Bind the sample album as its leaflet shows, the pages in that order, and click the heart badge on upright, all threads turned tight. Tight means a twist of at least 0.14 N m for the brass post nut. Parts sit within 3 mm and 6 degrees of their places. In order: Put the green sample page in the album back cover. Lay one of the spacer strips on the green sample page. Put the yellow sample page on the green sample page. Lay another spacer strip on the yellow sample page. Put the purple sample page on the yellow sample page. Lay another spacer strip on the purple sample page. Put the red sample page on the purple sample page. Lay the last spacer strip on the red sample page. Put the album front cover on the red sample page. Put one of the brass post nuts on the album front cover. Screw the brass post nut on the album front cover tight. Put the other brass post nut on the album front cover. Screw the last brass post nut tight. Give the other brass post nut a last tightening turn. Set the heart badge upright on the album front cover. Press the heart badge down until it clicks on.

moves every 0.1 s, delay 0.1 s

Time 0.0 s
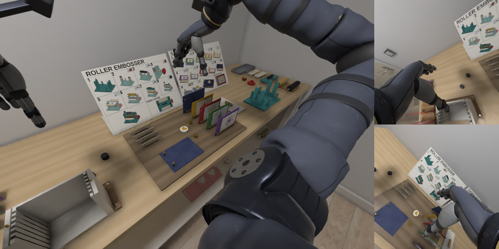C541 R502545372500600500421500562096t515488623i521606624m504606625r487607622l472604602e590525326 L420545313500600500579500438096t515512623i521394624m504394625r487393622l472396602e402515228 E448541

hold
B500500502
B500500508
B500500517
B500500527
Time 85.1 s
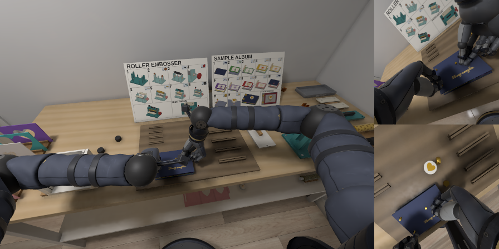C546 R495633331436570467561572532000t515541625i523550625m506547624r490541562l479540556e587570320 L472630318500600500522500402000t515459624i524450625m506450625r490459561l479460555e396581289 E490546

Rt501504498m500502501
hold
R500502499m500503501 L501500501
R501498500t501506498l501500499 L509499506t500501499i500497500m500497500r500500501l500501501e509497508
R504491501 L520497512500501500500t500510500i500488501m500487501r500500502l500500502
R518483508t500504499i500499500m500502501l501500500e516487495 L533495520500502500500t500517500i501484501m500480501r500501505l500500503
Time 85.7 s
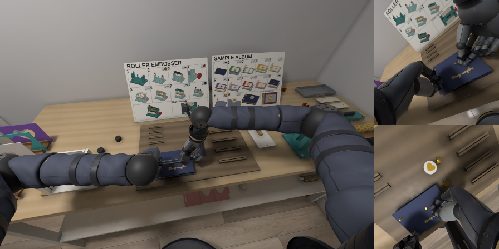C546 R495632330436570467562572532000t515541624i523550625m506549625r490541562l479540556e588570320 L475629320500600500522500402000t515459624i524448625m506448625r490459561l479460555e401580292 E490546

R535476515t500499500i500502500m500503500r500500502l500500502e527483489 L543493524500502500500t500516500i500483500m500483500l500500503
R547472519t500496500i500504500m500505500l500499503e535482483 L548492527500502500500t500510500r500500502
R552472521i500504500r500500502e537483479 L548493527500503500500r500500501
R553472523t500498500r500500502 L545495526i499498500l500501501
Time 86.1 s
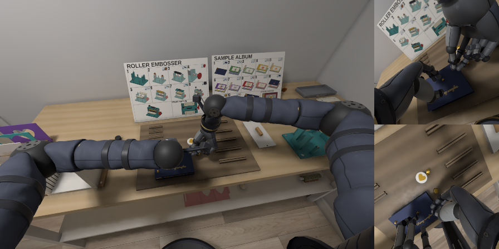C546 R510622337436569467561572532000t515539624i524553625m506554625r490541564l479539558e602562313 L493627330500600499519499402031t515476624i524430625m506429625r490460565l478460558e419579301 E490546

R551473522l500500501 L541498524501502500500
R540479517r500499501 L534506520
R526487511r500499501 L525512515l501500501
R512494505 L514512508e515502501
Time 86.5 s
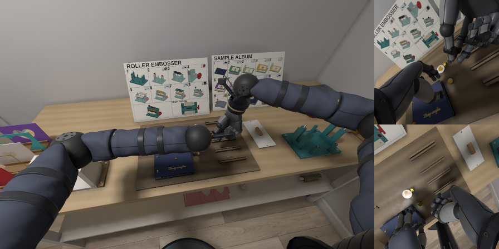C546 R530612345436569467561572532002t515538624i524555626m506555625r490540566l479539559e611559305 L509627340500600500516500401033t515477624i523429625m506429625r490460566l478461559e434580304 E490546

R503497502 L506507504
hold
L500501500
hold
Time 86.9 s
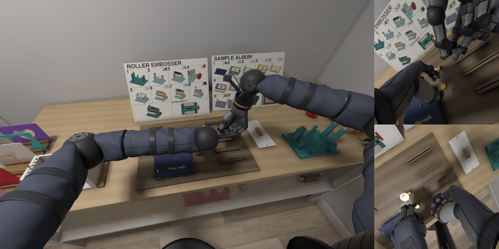C546 R532611346436569467561572532002t515538624i524555626m506555625r490540566l479539560e612558305 L512630342500600500516500401033t515477624i523429625m506429625r490460566l479461560e436580304 E490546

hold
L499505500t500498500i500502500m500502500
L499511500t500496500l500500499
L499517501t500499500l500500499
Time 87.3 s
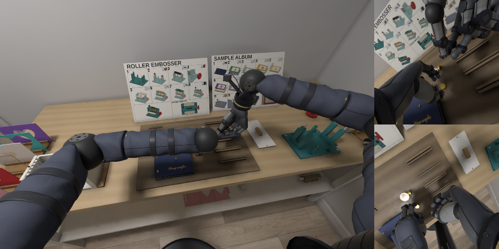C546 R532611346436569467561572532002t515538624i524555626m506555625r490540566l479539560e612558305 L512633342500600500516500401030t515475624i523431625m506430625r490460566l479461560e436582304 E490546

L500519501t500496500i500502500m500502500
L500516500t500498500i500503500m500503500l500500501
L500510500t500496500i500505500m500505500
L500505500t500497500i500505500m500505500
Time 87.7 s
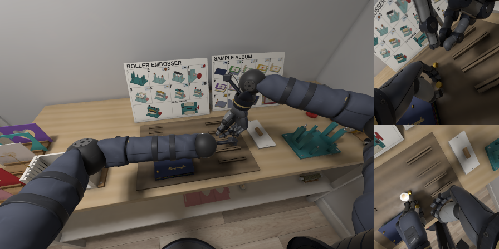C546 R532611346436569467561572532002t515538624i524555626m506555625r490540566l479539560e612558305 L512639342500600500516500401023t515472624i523434625m506434625r490460566l479461560e436585302 E490546

Lt500497500i500505500m500505500
L500501500499500500500t500496500i500505500m500505500
Li500506500m500505500
Lt500496500i500506500m500505500
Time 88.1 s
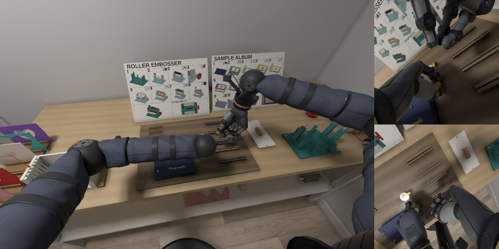C546 R532611346436569467561572532002t515538624i524555626m506555625r490540566l479539560e612558305 L512639342500600500516500401015t515470624i524439626m506439626r490460566l479461560e436585303 E490546

L500501499t500501500i500507500m500500499
Li500508499m500499499
Lt500498499m500502499
Lt500491498i499504498m500505499l500500499
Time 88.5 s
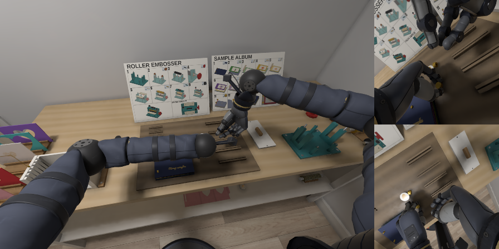C546 R532611346436569467561572532002t515538624i524555626m506555625r490540566l479539560e612558305 L512639342500600500516500401015t515472625i524444626m506439625r490460566l479461560e436585302 E490546

Lt501485496i498505497m500506498r500500497l500500497
R500500500 L500501499t502483495i498506497m500507497l501500497
L499499499t502485496r500500497
L499496499r500500497l501499497
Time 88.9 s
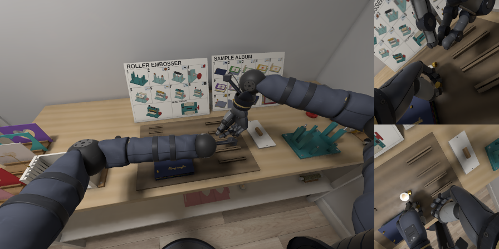C546 R532611346436569467561572532002t515538624i524555626m506555625r490540566l479539560e612558305 L512639342500600499516499401011t515468624i524444626m507440625r491460563l479461557e436585302 E490546

L500490500i499507498m499508497
L500485500t501487496r500500497l500500498
L500488500r500500497l500500498
L500493501
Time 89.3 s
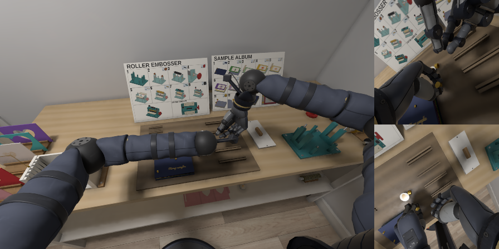C546 R532611346436569467561572532002t515538624i524555626m506555625r490540566l479539560e612558305 L512635342500600499516499401011t516468624i525444626m506441625r491460559l479460554e436583303 E490546

Lr499499498l500499498
L500499500
Le499497501
Lr500499499l500499498
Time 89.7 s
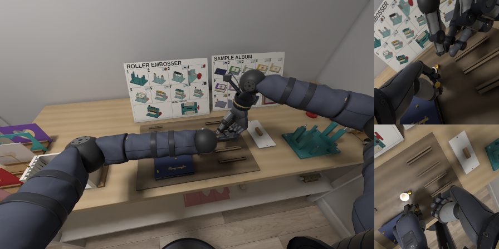C546 R532611346436569467561572532002t515538624i524555626m506555625r490540566l479539560e612558305 L512634342500600499516499401010t516468624i525444626m506441625r490460558l479459552e436582303 E490546

hold
R499501499t500503500i500495500m501496500 L499499499
R491504496t500504500 L496493497r500499499
R482509492t500504500m500496500 L491487495
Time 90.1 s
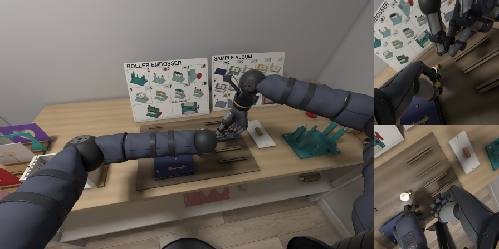C546 R530612345436569467561572532000t515540624i524552626m507553625r490540566l479539560e611559305 L511633342500600499516499401010t516468624i525444626m506441625r490459557l478458551e435582303 E490546

R471514488t500502500i499497499 L479486488
R464518485t500507498i499496498m499496498r500501498l500500499 L467488481500499500500
R461519484t501510496i498495497m499495497r500500497l501500497e478507517 L459492476500498500500e460497492
R461519484t501504499i499498499m500498499r500500497e476507517 L454496473500498500500e456497488
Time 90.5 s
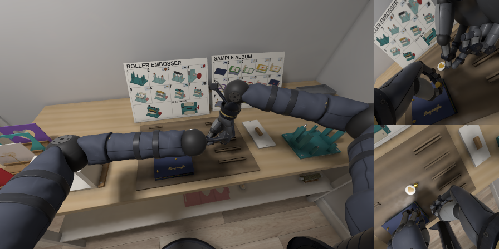C546 R517619340436569466561572532000t515542624i524550625m506551625r490540564l479539558e604562311 L499628334500600500518500402010t516468624i525444626m506441625r490458556l478458551e422580302 E490546

R462518483r500500497l501500497e474509516 L452498472500498500500e455497484
R462519483r500500497e473512515 L453498471500497500500
R464518485r500501498l500501498e472511514 L455500472
R469518486 L460503476499498501500
